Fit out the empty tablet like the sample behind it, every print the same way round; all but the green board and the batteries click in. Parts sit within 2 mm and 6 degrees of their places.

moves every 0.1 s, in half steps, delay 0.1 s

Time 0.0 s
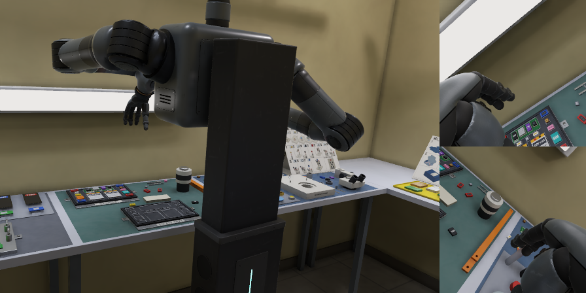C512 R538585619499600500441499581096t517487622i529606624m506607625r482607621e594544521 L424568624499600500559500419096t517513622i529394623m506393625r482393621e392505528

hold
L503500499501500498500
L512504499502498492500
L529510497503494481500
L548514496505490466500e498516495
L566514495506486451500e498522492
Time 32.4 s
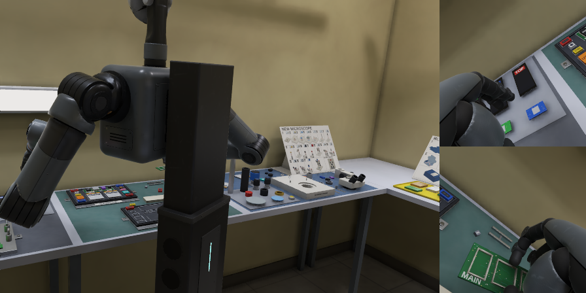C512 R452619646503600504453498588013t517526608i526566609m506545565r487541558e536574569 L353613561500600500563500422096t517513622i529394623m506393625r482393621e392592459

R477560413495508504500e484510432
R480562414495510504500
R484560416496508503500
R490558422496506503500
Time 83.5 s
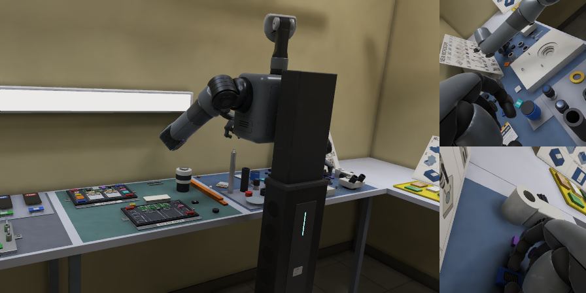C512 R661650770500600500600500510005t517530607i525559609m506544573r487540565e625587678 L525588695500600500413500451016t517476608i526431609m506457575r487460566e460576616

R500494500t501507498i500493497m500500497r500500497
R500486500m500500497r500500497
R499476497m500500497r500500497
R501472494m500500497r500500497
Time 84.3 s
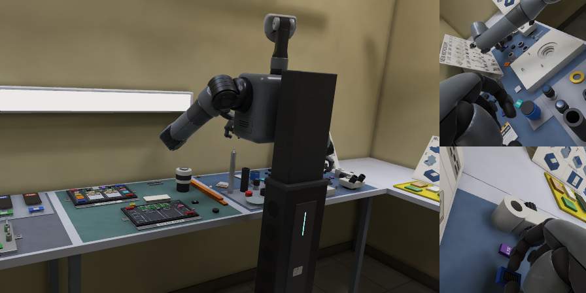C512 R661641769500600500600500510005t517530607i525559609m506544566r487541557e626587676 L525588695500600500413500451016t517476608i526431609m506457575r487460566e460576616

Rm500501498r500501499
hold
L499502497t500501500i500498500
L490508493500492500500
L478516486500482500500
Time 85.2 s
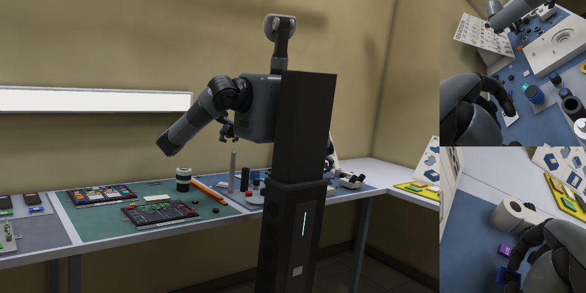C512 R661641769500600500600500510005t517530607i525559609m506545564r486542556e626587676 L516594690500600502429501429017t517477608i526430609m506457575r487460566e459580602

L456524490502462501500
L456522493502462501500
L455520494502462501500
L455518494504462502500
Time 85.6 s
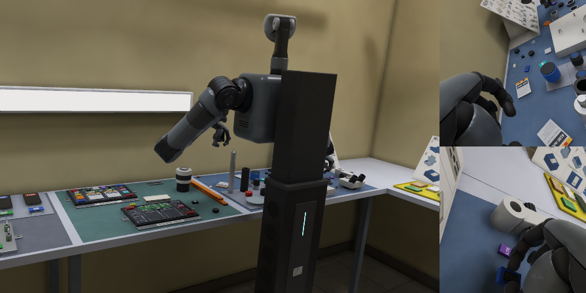C512 R661641769500600500600500510005t517530607i525559609m506545564r486542556e626587676 L506599688499600503452502412017t517477608i526430609m506457575r487460566e460583591

L455518494504462502500
L454516493502462501500
L454516493502462501500
L454516493502462501500
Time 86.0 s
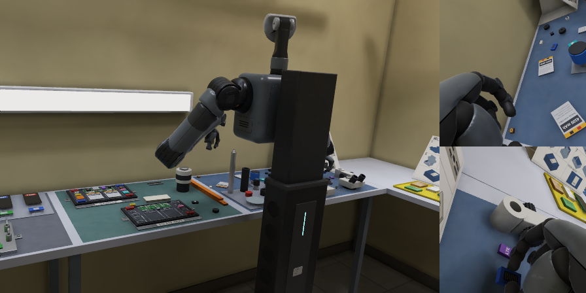C512 R661641769500600500600500510005t517530607i525559609m506545564r486542556e626587676 L496602687498600504480503402017t517477608i526430609m506457575r487460566e462585583

L453516491502462501500
L452516488501462503500
L453518486501462503500
L452518483501462503500
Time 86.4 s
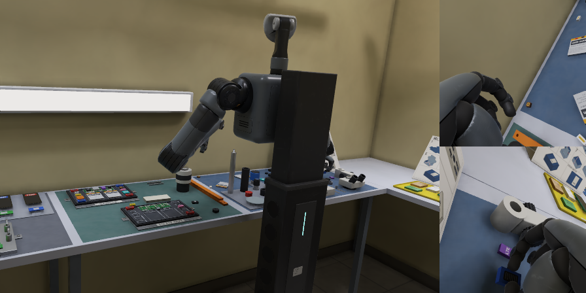C512 R661641769500600500600500510005t517530607i525559609m506545564r486542556e626587676 L486606684496600504508504400017t517477608i526429609m506457575r487460566e466588576

L451518478501462503500
L451518476501462503500
L451518474501462503500
L453518470500462504500
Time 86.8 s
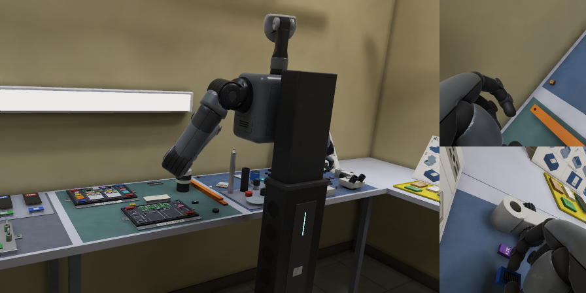C512 R661641769500600500600500510005t517530607i525559609m506545564r486542556e626587676 L475610679493600503536505407017t517477608i526429609m506457575r487460566e471589570

L453518468500462504500
L454518467498462504500
L454518464498462504500
L455518462498462504500
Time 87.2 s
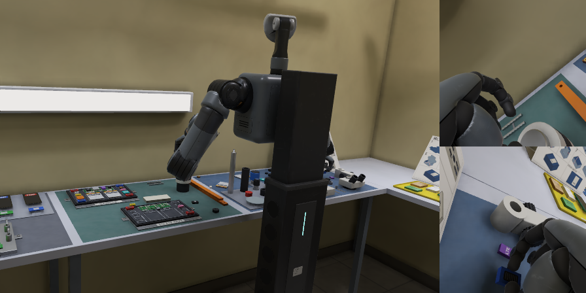C512 R661641769500600500600500510005t517530607i525559609m506545564r486542556e626587676 L465614672491600500561506421017t517477608i526429609m506457575r487460566e476591565

L458518459499462502500
L460518460499462502500
L461518459498462504500
L462516457496462503500
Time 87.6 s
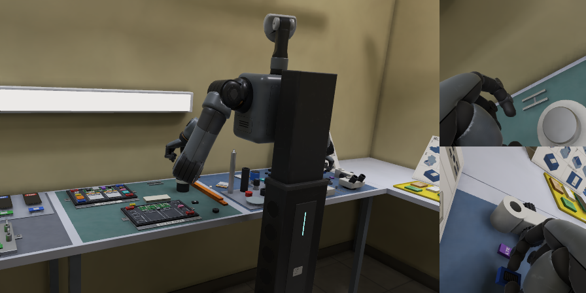C512 R661641769500600500600500510005t517530607i525559609m506545564r486542556e626587676 L456618663490599497581506442017t517477608i526429609m506457575r487460566e481592562

L465514456496462503500
L466516457496462503500
L467516455497462501500
L469514456496462500500
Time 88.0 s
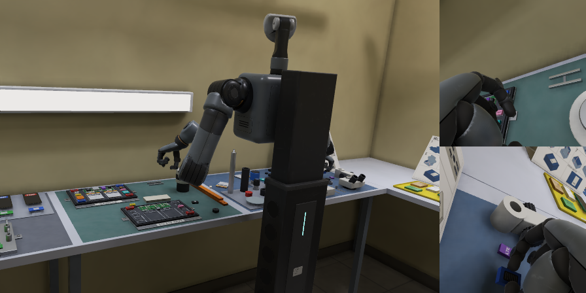C512 R661641769500600500600500510005t517530607i525559609m506545564r486542556e626587676 L449621653491599492594506467017t517477608i526429609m506457575r487460566e486593561

L472514455496462500500
L472514455497462501500e512504502
L473514454497462501500e512504504
L473514454496462500500e512506507
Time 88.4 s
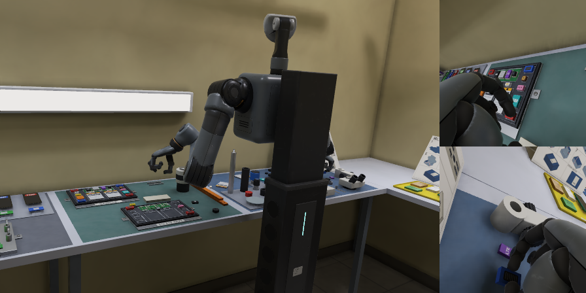C512 R661641769500600500600500510005t517530607i525559609m506545564r486542556e626587676 L443624643494599487600506495017t517477608i526429609m506457575r487460566e489595561

L476516455496462500500e513506509
L476516455496462500500
L474516455496462500500
L474518455496462498500
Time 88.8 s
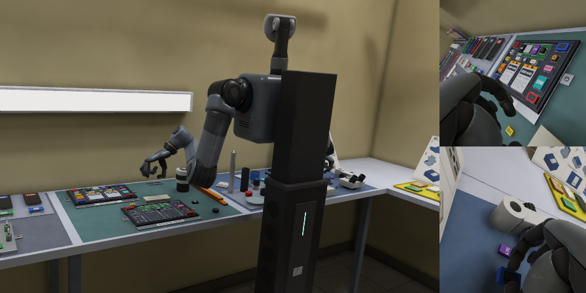C512 R661641769500600500600500510005t517530607i525559609m506545564r486542556e626587676 L437627633499599483597505524017t517477608i526429609m506457575r487460566e493596563

L472520455496462498500
L472524455496462498500
L470528454498462499500
L469532456498462499500
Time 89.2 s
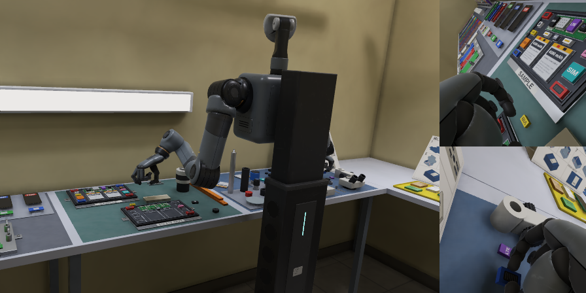C512 R661641769500600500600500510005t517530607i525559609m506545564r486542556e626587676 L431633622505598482586504551017t517477608i526429609m506457575r487460566e495597566

L467536460496466498500
L469536465496470498500e490500515
L480522478498482499500
L492506494
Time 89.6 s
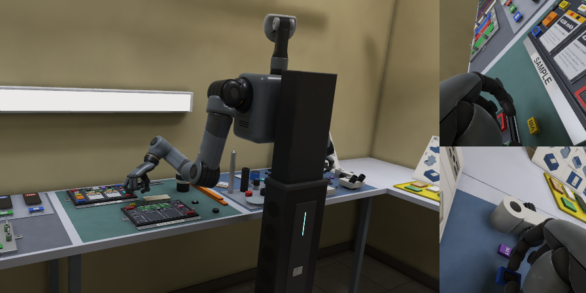C512 R661641769500600500600500510005t517530607i525559609m506545564r486542556e626587676 L426640615511598482573504568017t517477608i526429609m506457575r487460566e494597569

L500500500
hold
L498502499499500502500
L490514493500494500500
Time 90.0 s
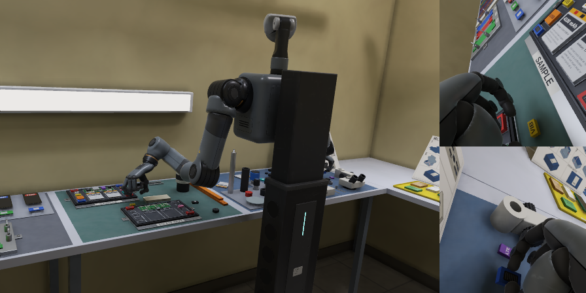C512 R661641769500600500600500510005t517530607i525559609m506545564r486542556e626587676 L426640615510598482573505568017t517477608i526429609m506457575r487460566e494597569

L483522489500490500500
L489516492500492500500
L495506497
hold
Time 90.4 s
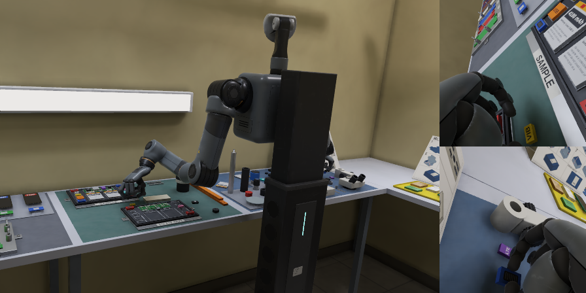C512 R661641769500600500600500510005t517530607i525559609m506545564r486542556e626587676 L423643614511598482570505572017t517477608i526429609m506457575r487460566e493598571

hold
L499512497
L497524496
L499528497
L500524500
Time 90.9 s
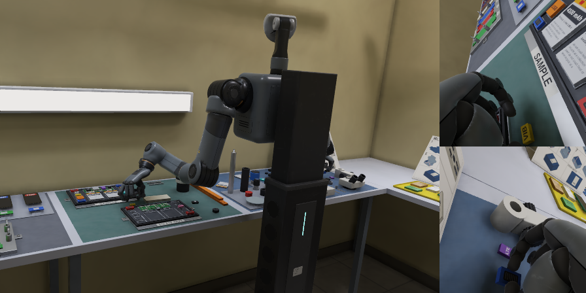C512 R661641769500600500600500510005t517530607i525559609m506545564r486542556e626587676 L423646613511598482570505572017t517477608i526429609m506457575r487460566e493598571

L500518500
L500512500
hold
hold
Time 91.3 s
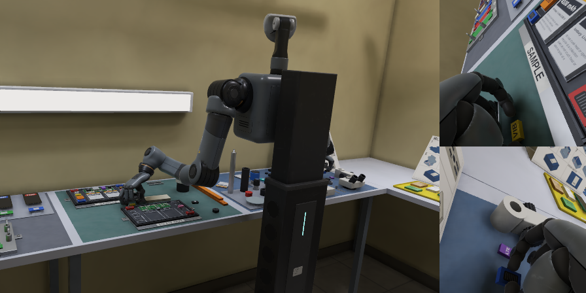C512 R661641769500600500600500510005t517530607i525559609m506545564r486542556e626587676 L423650613511598482570505571017t517477608i526429609m506457575r487460566e493598571

Lt501497500i500503500
Lt500495500i499506500
hold
Li499506500
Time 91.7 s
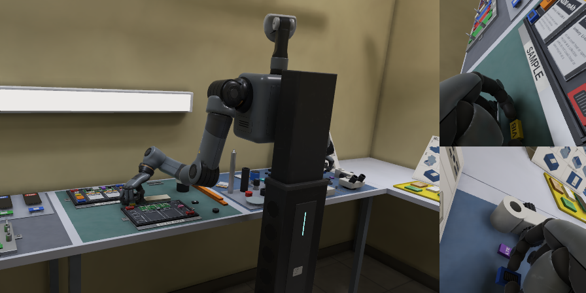C512 R661641769500600500600500510005t517530607i525559609m506545564r486542556e626587676 L423650613511598482570505571011t517473608i526435609m506457575r487460566e494598571

Lt500499500i499506500
Lt500499500i499506500
Lt500501500i500501499
Lt501499499i500502498m500500499
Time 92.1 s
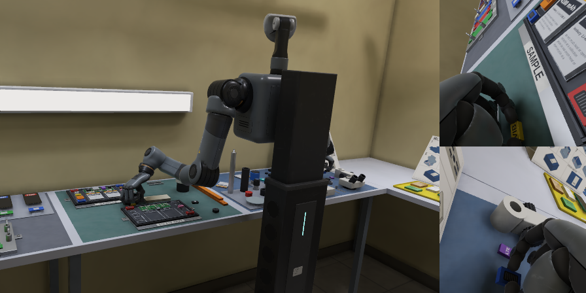C512 R661641769500600500600500510005t517530607i525559609m506545564r486542556e626587676 L423650613511598482570505571008t517473608i525440610m506457575r487460566e494598571

Lt501497498i500503497m500500497r500500498
L500494500t501496498i500504498r500500497
L500486500m500500497r500500497
L500478500t500496498i499505498m500500497r500500497
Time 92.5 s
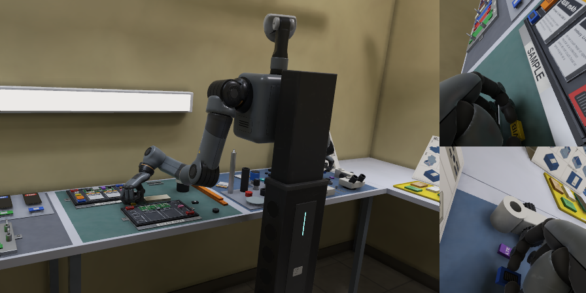C512 R661641769500600500600500510005t517530607i525559609m506545564r486542556e626587676 L423648613511598482570505572007t517472607i525439609m506457572r487460564e494598571

L500474500i499506498m500500497r500500497
Rt500507498i500492496r500501500 L500470500t500495498m500500497r500500497
L500472500t501495498i500507497m500500497r500500497
L500484500
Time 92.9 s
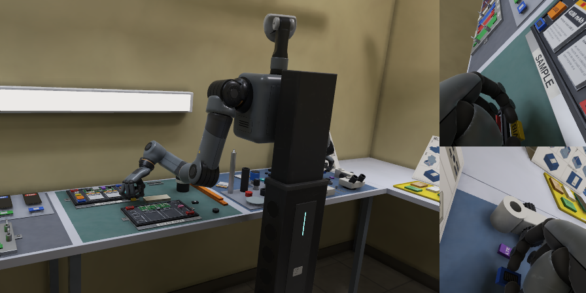C512 R661641769500600500600500510005t517530608i525558609m506545564r486543556e626587676 L423642613511598483570505571007t517471608i525439609m506456568r487460560e493598571

Lt501494497i499508496m500500497r500499498
hold
hold
L501498498500510500500m500499498r500499499
L502496496500520500500e498494470
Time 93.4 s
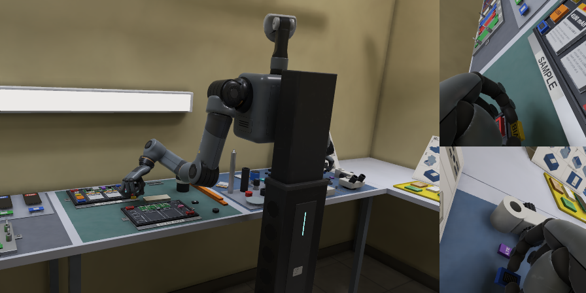C512 R661641769500600500600500510005t516530608i525558609m506545564r486543556e626587676 L423642613511598482570505571007t517471608i525439609m506456565r487459558e493598570

L502494492500528500500
L501494489500534500500
L503494490500538500500
L503496490500540500500
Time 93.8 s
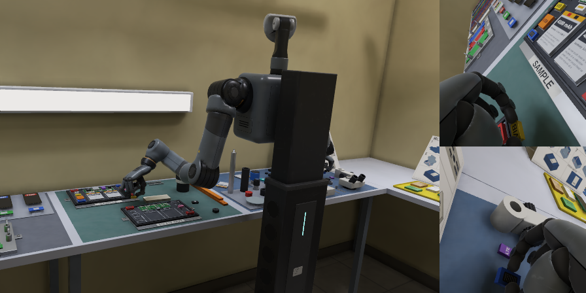C512 R661641769500600500600500510005t516530608i525558609m506545564r486543556e626587676 L423641611507598480584505553007t517471608i525439609m506455563r487458557e494595560

L502496492501540498500
L502498492501538498500e499474443
Rt501508497 L503498490502538501500
L503498490500538500500
